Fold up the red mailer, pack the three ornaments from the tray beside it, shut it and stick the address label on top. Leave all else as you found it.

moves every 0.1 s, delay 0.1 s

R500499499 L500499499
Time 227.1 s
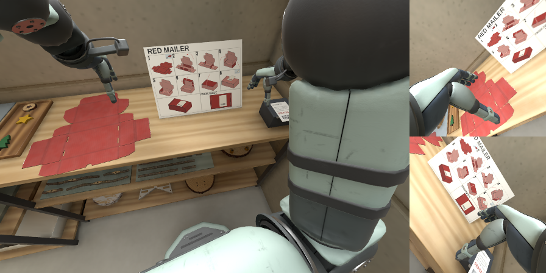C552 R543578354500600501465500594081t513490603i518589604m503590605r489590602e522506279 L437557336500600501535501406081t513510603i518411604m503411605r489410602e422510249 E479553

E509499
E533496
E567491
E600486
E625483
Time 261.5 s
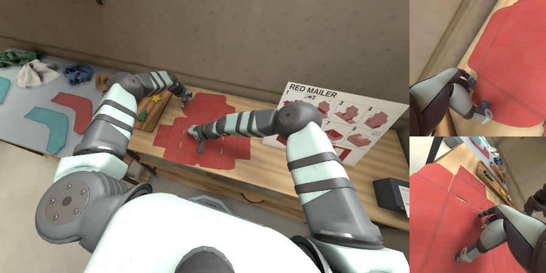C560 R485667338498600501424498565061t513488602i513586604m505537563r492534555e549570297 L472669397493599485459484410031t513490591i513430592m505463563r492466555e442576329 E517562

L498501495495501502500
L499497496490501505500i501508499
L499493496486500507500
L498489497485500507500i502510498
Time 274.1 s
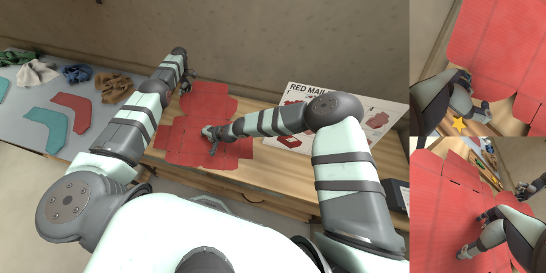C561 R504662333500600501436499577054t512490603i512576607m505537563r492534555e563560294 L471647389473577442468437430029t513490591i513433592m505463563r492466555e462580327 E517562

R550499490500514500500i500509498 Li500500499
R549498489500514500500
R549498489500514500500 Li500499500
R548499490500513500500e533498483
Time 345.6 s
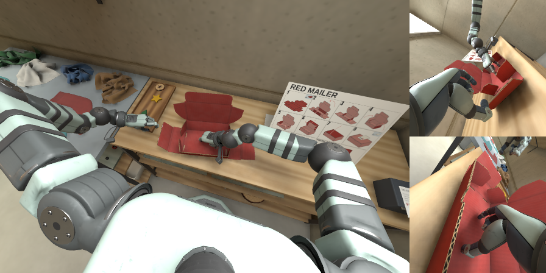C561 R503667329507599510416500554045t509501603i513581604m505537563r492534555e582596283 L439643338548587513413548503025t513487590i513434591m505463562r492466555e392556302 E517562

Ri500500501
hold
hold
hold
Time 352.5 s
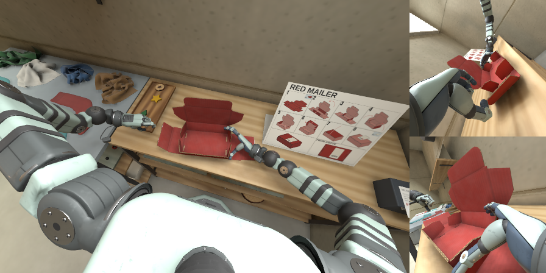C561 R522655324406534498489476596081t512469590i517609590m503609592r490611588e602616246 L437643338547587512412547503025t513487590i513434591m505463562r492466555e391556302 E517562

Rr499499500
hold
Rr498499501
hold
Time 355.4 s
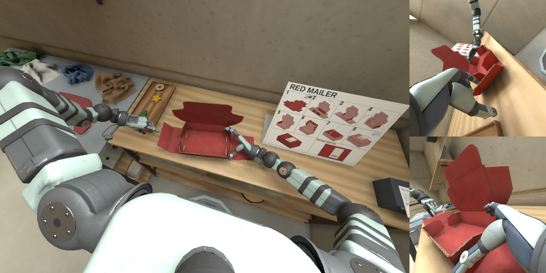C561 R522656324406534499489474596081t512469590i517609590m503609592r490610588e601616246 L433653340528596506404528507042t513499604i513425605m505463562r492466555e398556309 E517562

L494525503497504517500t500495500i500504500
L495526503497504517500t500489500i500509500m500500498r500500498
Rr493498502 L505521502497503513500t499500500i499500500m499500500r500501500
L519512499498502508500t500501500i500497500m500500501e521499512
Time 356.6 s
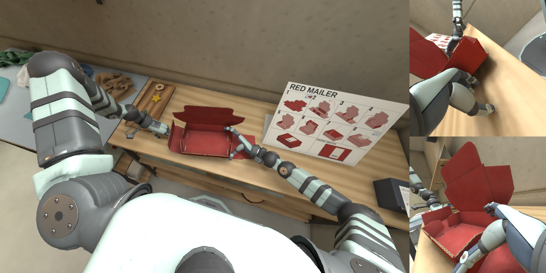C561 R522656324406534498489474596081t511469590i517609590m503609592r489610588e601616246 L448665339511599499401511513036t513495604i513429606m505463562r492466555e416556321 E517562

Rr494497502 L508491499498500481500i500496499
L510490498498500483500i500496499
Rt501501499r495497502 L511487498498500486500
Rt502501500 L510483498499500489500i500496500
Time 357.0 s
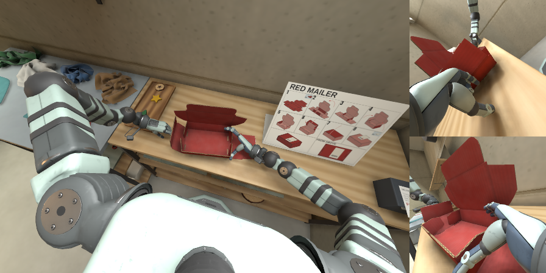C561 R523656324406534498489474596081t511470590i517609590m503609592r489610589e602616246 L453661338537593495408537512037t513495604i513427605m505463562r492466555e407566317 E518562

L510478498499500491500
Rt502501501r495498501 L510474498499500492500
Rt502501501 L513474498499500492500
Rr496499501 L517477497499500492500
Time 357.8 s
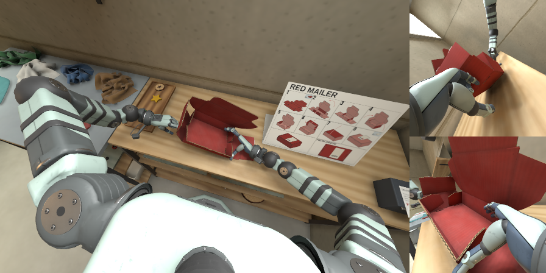C561 R523656324406534498489475596081t512470590i517609590m503609592r485609589e602616246 L467646336559580492420560510037t513495604i512428606m505463562r492466555e403566314 E518562

R499500499499500501500t502501501 L518519497500500493500
L507522498499500493500i501498499
Rr501500500 L500517498499500495500
L499508499
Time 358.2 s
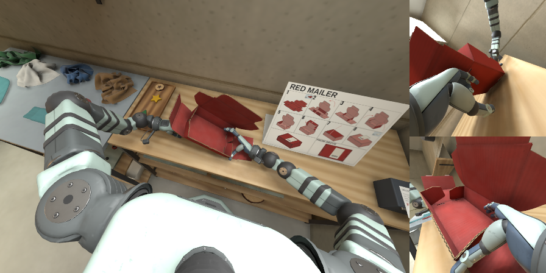C561 R522656323406533498489476596081t514470591i517609590m503609592r486609589e601616246 L473654335567574491427567509038t513495604i513425605m505463562r492466555e406580316 E517562

R500500498t499500500r502501500 Li500501500
Rr502500500 Li500501500
Rr502500500
Rr502500500
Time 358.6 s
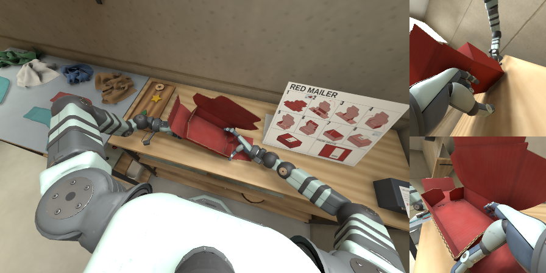C561 R522657323406533498489476596081t513470591i517609590m503609592r489610589e601616246 L473655336567573491427568510038t513495604i513426605m505463562r492466555e406583315 E517562

Rt500499499 Li499500501
hold
R500494497 Li499501501
R500485493 Li500501500
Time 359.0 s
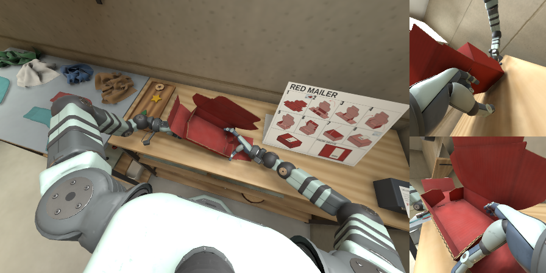C561 R522656323406533498489476596081t513469590i517609590m503609592r490610589e601616246 L473655336567573491427568510038t513495604i512426606m505463562r492466555e406583315 E518562

R501476487e511492488
R501469482500500499500r499500500
R500470484502498495500 L495501499501500503500
R500477492505496489500 L488504500501500507500
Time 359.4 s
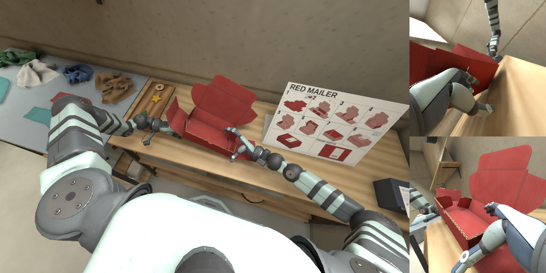C561 R522646318406535498489476597081t513469590i517609590m503609592r490610589e606613241 L473656336567574491427568510037t513495604i512427606m505463562r492466555e406583315 E517562

R499486499506494485500 L483505501501500510500
R498491502506493484500 L482506501501500511500
R497494503506493484500 L483506501502500511500
R497494504506494483500 L483505501502500511500
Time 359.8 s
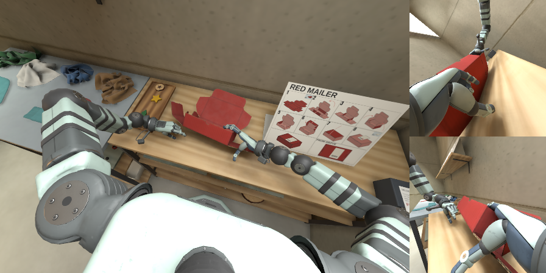C561 R522641318416554493475473593081t513469590i517609590m503609592r489610589e610605244 L465658336556582492418557510037t513495604i512427606m505463562r492466555e406578316 E518562

R497494504506494483500 L482504501502500511500
R497494503506493483500e498488517 L482504501501500512500e501482501
R497494503506493484500 L482504501501500513500
R497494504506494484500 L483503501502500512500
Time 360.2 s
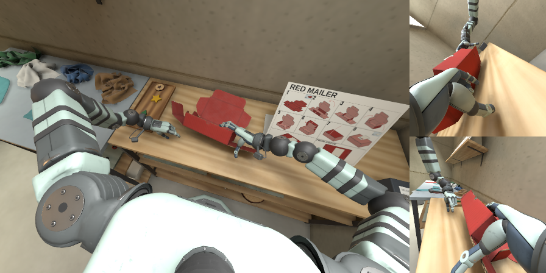C561 R521640320433574491460473588081t513469590i517609590m503609592r489610589e610599251 L457661337542591494410542512037t513495604i512427606m505463562r492466555e406570316 E517562

R497494503506494483500 L482503502502500512500
R496494503506494483500 L482503501501500511500
R496495503506493483500 L481502501501500510500
R496495503506493483500 L480502501501500508500
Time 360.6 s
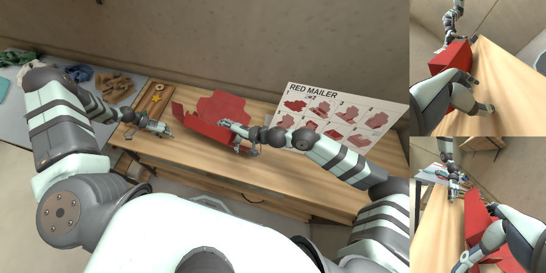C561 R520638322453588493446478581081t513469590i517609590m503609592r489610589e609592259 L449663338526596496404527512037t513495604i512427606m505463562r492466555e408563317 E517562

R497494504507494484500 L479501502501500506500
R497495503506494484500 L479500502501500505500
R498497501504496488500 L478498502
R499498500502498494500 L476496501500500500500
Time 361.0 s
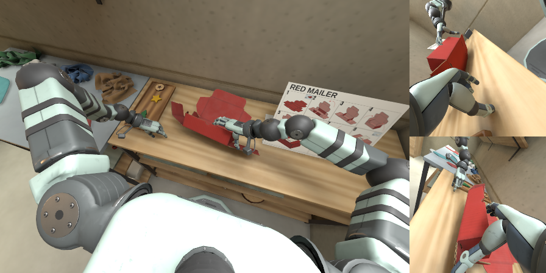C561 R519636324476597497434485574081t513469590i517609590m503609592r489610589e605585267 L440663340518598498402518513037t513495604i512427606m505463562r492466555e408561317 E517562

L476494501499500497500
L477491502499500495500
L483493501500501495500
hold
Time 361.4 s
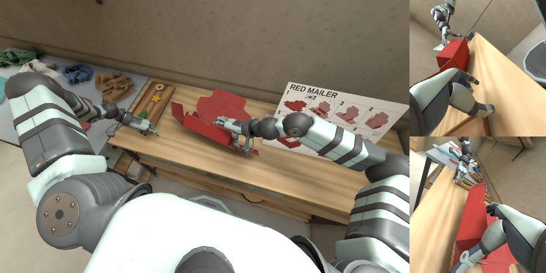C561 R519636324478598498433487573081t513469590i517609590m503609592r489610589e604583270 L430661341523597497403523512037t513495604i512427606m505463562r492466555e402563313 E517562

hold
hold
hold
hold
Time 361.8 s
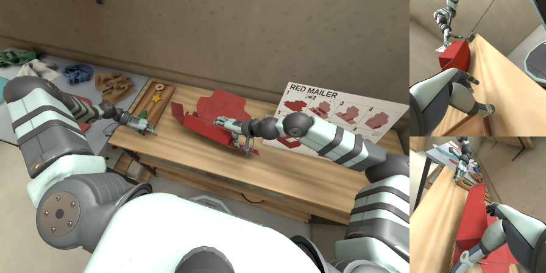C561 R519636324478598498433487573081t513469590i517609590m503609592r489610589e604583269 L429661341524597497404524513037t513495604i512427606m505463562r492466555e400564312 E517562

L499499498
hold
hold
L501498499
hold
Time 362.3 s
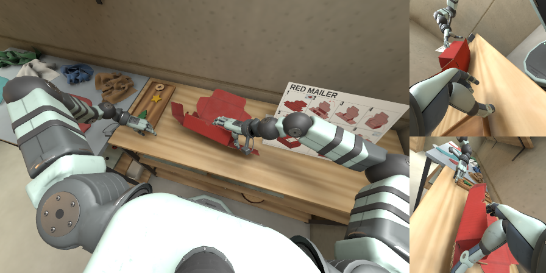C561 R519636324478598498433487573081t513469590i517609590m503609592r489610589e604583269 L429661341524597497404524513037t513495604i512427606m505463562r492466555e400564312 E518562

R501499499
R501491499
R501479499e500492502
R500471499
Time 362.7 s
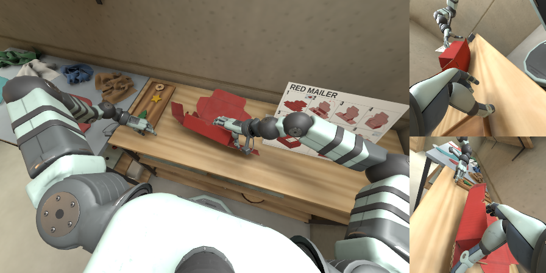C561 R519635324478598498433487573081t513469590i517609590m503609592r489610589e604582270 L429661341524597497404524513037t513495604i512427606m505463562r492466555e400564312 E518562

R500470498
R500478498
hold
R501498499
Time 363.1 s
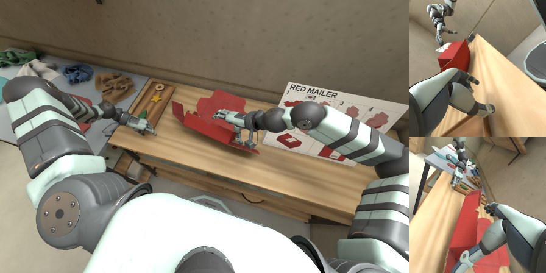C561 R519624324478598498433487573081t513469590i517609590m503609592r489610589e604577270 L429661341524597497404524513037t513495604i512427606m505463562r492466555e400564312 E517562

hold
hold
Rt500501501i500498502
Rt500505505i500493506m500496503r500498502
Rt500512510i500486511m500490508r500492506
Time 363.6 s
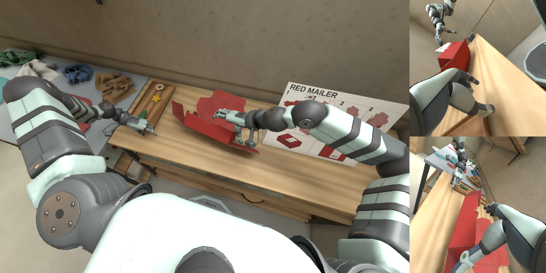C561 R519624324478598498433487573081t513470590i517608591m503609592r489610589e604576270 L429661341524597497404524513037t513495604i512427606m505463562r492466555e400564312 E517562

Rt501516511i501484511m500487510r500489509
Rt500516509i501486509m500485510r500487509
Rm500488506r500486508
Ri500496502
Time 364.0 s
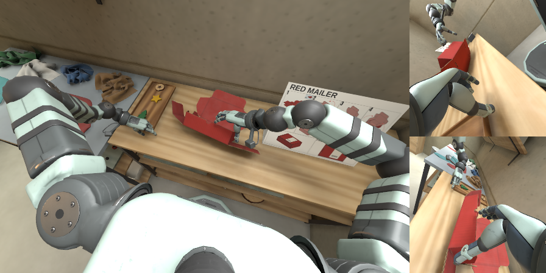C561 R519624324478598498433487573081t513486602i518592603m504595603r489598598e604576270 L429661341524597497404524513037t513495604i512427606m505463562r492466555e400564312 E517562

Rm500497501
Rt500502501i500496502m500498501r500497501
R500498501497504499500t499505501i500492501m500495500r500495500
R499497504493511497500t500508501i500490501m500492500r500492500
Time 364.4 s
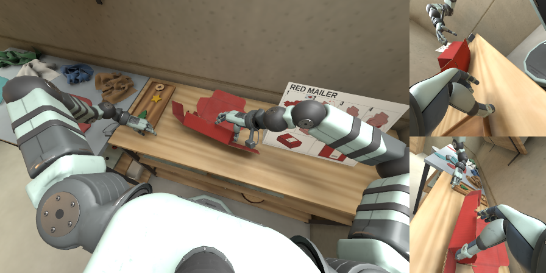C561 R519624324478598498434487574081t513490603i518587605m504589605r490590602e604576270 L429661341524597497404524513037t513495604i512427606m505463562r492466555e400564312 E518562

R497496506491515496500t500511501i500489500m500490500r500490500
R497496505490516496500t500510500i500490500m500489500r500489500
R497496505490515496500t500507500i500489500m500489500r500489500
R498496506490515496500i500489500m500489500r500489500e479489517
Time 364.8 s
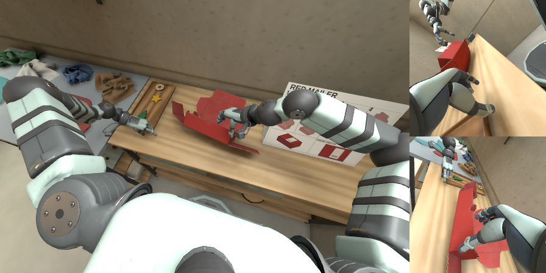C561 R518622326481598488451501587061t513502606i518574605m504577605r490577602e599571276 L429661341524597497404524513037t513495604i512427606m505463562r492466555e400564312 E518562

R498496506490515496500t500503498i500494500m500489500r500489500e477490517
R498496505491516496500t500506500i500495500m500495500r500495500
R497497505491516495500t500509500i500497500m500495500r500495500
R498498505490515495500t500502500i500499500m500499500r500497500e474478513
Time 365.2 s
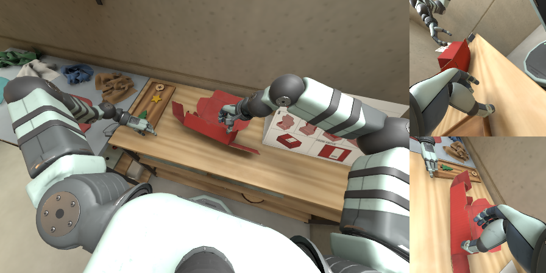C561 R517622329483596478472516595046t513507605i518565605m504566605r490567602e591567283 L429661341524597497404524513037t513495604i512427606m505463562r492466555e400565312 E518562

R497498505490515496500t501512499i500493499m500495499r500497500e476476510
R498499505490516496500t500501500i500499500m500498500r500499500e475478509
R498500505490515496500t500504500r500499500e473482509
R498502506490515496500t500507499i500498500m500498500e472484508
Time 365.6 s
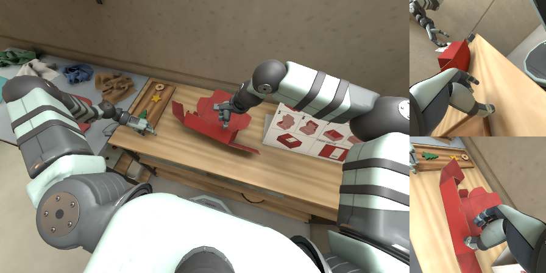C561 R516621331482593468495532595035t513515604i518561605m504563605r490564602e581557287 L429661341524597497404524513037t513495604i512427606m505463562r492466555e400564312 E518562

R498503506490515496500t499500500i500501500m499500500e471485507
R498502505490515496500t499500500e470486506
R499502505490516496500m500501500e469488505
R499502505490516496500e468491504
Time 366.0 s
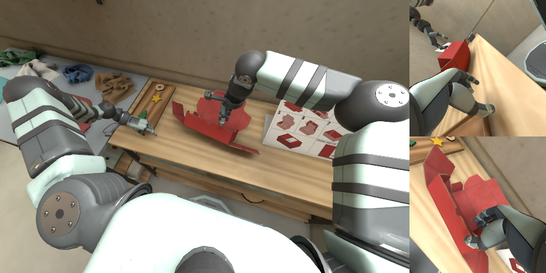C561 R515622334479588458517546587034t512516604i518562605m503562605r490563602e569551290 L429661341524597497404524513037t513495604i512427606m505463562r492466555e401564312 E517562

R498502505491515496500e466494504
R498502505491515496500e464497504
R499501503493511497500e472499502
hold
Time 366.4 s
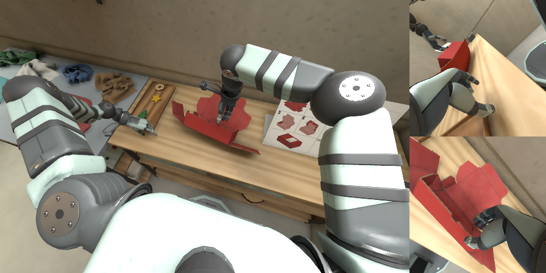C561 R514623336473583451538556574034t512516604i518563605m503563605r490563602e556548292 L429661341524597497404524513037t513495604i512427606m505463562r492466555e401564311 E517562

hold
hold
hold
hold
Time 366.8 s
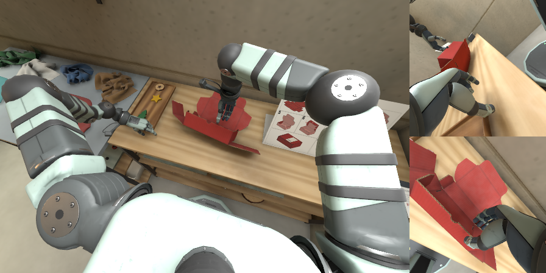C561 R513622337473583451540556572034t512516604i518563605m503563605r490563602e553547292 L429660341524597497404524513037t513495604i512427606m505463562r492466555e401564312 E517562

R498506495
R496513491e499501501
R495517488e498501501
R495517488e498500500
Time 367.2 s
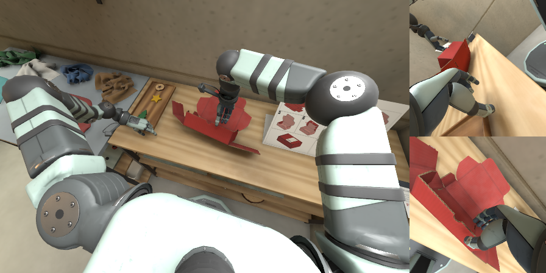C561 R512626335473583450540556573034t512516604i518563605m504563605r490563602e554548292 L429661341524597497404524513037t513495604i512427606m505463562r492466555e401564311 E518562

R495517488
R496514490
R498509493
hold
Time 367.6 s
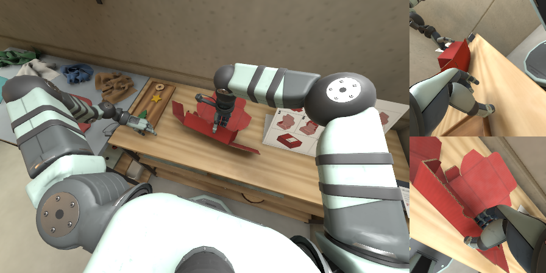C561 R510633331473583450539556573034t512516604i518563605m504563605r490563602e554549292 L429660341524597497404524513037t513495604i512427606m505463562r492466555e401564312 E518562

hold
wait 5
Rt500504500i500497500m500497500r500497500
Rt500505500i500495500m500496500r500495500
Rm500496500
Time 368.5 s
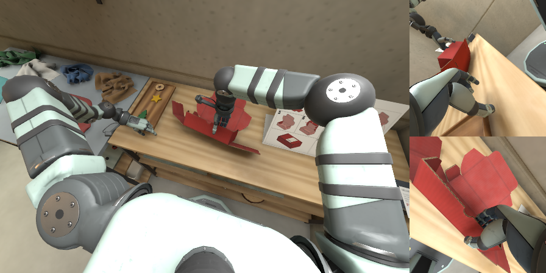C561 R510633331473583451539556573032t512517604i518561605m504562605r490562602e554549292 L429660341524597497404524513037t513495604i512427606m505463562r492466555e401564312 E517562

Rt500504500i500495500m500496500r500495500
Rt500504500i500495500m500496500r500495500
Rt500504500i500495500m500496500r500495500
Rt500504500i500495500m500496500r500495500
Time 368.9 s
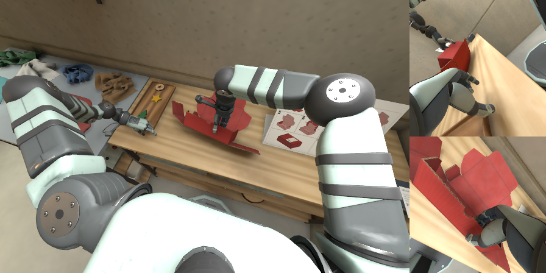C561 R510633331473583451539556573021t512522604i518555605m504556605r490556602e554549292 L429660341524597497404524513037t513495604i512427606m505463562r492466555e401564312 E517562

Rt500504500i500495500m500496500r500495500
Rt500504500i500495500m500496500r500495500
Rt500504500i500495500m500496500r500495500
Rt500504500i500494500m500496500r500495500
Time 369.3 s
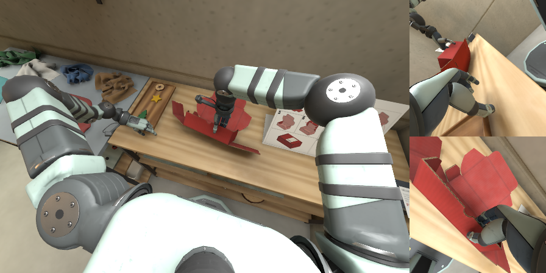C561 R510633331473583451539556573011t513527604i518549605m504552605r490550602e554549292 L429660341524597497404524513037t513495604i512427606m505463562r492466555e401564312 E517562

Rt500504500i500494500m500495500r500495500
Rt500505500i500495500m500495500r500495500
Rt500505500m500495500
Rt500499500m500495500
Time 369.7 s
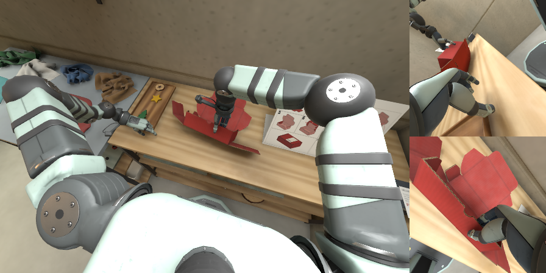C561 R510633331473583451539556573002t513530605i518544606m504546605r490544602e554549293 L429660341524597497404524513037t513495604i512427606m505463562r492466555e401564312 E517562

Rt501509497i499494498m500499499
Rt503524489i498485494m500496497r501496498
Rt505537478i497479488m500493494r501495497
Rt506538476i497477487m501491495r501494497
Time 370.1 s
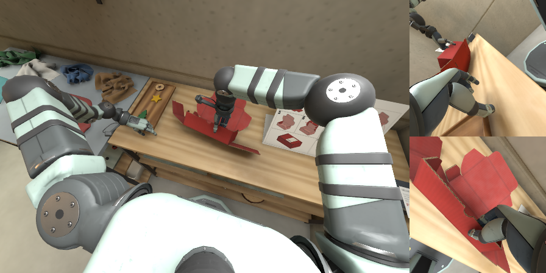C561 R510633331473583451539556573000t513532604i518542605m503543604r490543602e554549292 L429660341524597497404524513037t513495604i512427606m505463562r492466555e401564312 E517562

Rt506538476i497476486
hold
hold
Rm498491495
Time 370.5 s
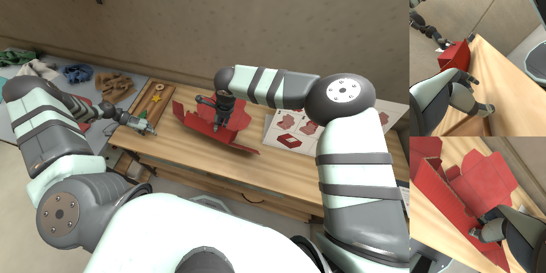C561 R510633331473583451539556573000t513533604i518542605m506543604r490543602e554549293 L429660341524597497404524513037t513495604i512427606m505463562r492466555e401564312 E517562

hold
hold
hold
hold
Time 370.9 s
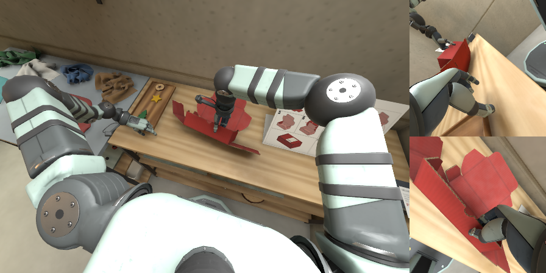C561 R510633331473583451539556573000t513533604i518542605m502543604r490543602e554549292 L429660341524597497404524513037t513495604i512427606m505463562r492466555e401564312 E517562

hold
R497504490504500497500
R493508481508500495500
R490511477511500494500
R491513477512499494500
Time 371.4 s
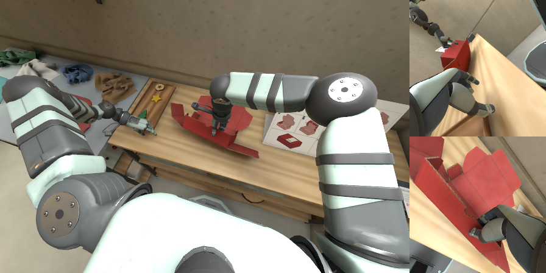C561 R508636326477587457542549577000t513533604i518542605m502543604r490543602e554549292 L429660341524597497404524513037t513495604i512427606m505463562r492466555e401564311 E517562

R492515477512495494500t506537476m502492496r501494497
R494517478511492495500
R497518479511491495500
R499519480511490495500
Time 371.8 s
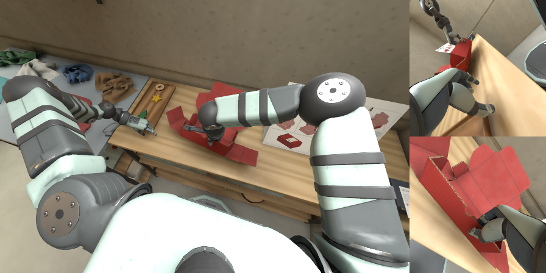C561 R505643318487595471538531587000t513533604i518542606m502542604r490542602e551549293 L429660341524597497404524513037t513495604i512427606m505463562r492466555e401564312 E518562

R501520481511490496500
R502521482512490497500
R503522484512491497500e484518503
R504522486511490497500
